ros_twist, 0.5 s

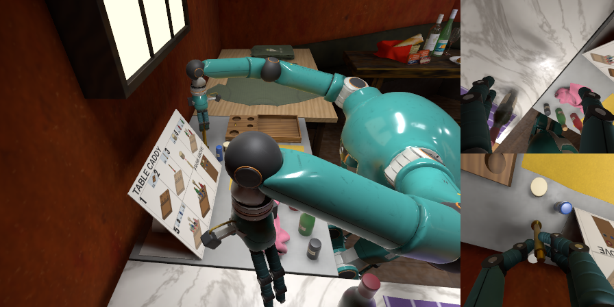R 675 -199 139, -1 2 -100, -29 96 2, 4, tips 0 -11 145, 12 9 146, -12 10 147. L 498 468 267, 0 -1 -100, 47 -88 1, 126, tips 0 75 145, 12 -74 147, -12 -74 147. Base. Camera 510 730 711, 5 -79 -61, -100 -3 -4

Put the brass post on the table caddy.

right_twist: {linear: {x: -0.062, y: -0.101, z: 0.059}, angular: {x: 0.02, y: -0.01, z: 0.68}}
right_gripper: {position: 0.000}
right_thumb: {thumb_x: 0.000, thumb_y: 0.000, thumb_z: 0.000}
right_index: {index_x: 0.000, index_y: 0.000, index_z: 0.000}
right_middle: {middle_x: 0.000, middle_y: 0.000, middle_z: 0.000}
left_twist: {linear: {x: 0.000, y: 0.000, z: 0.000}, angular: {x: 0.00, y: 0.00, z: 0.00}}
left_gripper: {position: 0.126}
left_thumb: {thumb_x: 0.000, thumb_y: 0.000, thumb_z: 0.000}
left_index: {index_x: 0.000, index_y: 0.000, index_z: 0.000}
left_middle: {middle_x: 0.000, middle_y: 0.000, middle_z: 0.000}
cmd_vel: {linear: {x: 0.000, y: 0.000}, angular: {z: 0.000}}
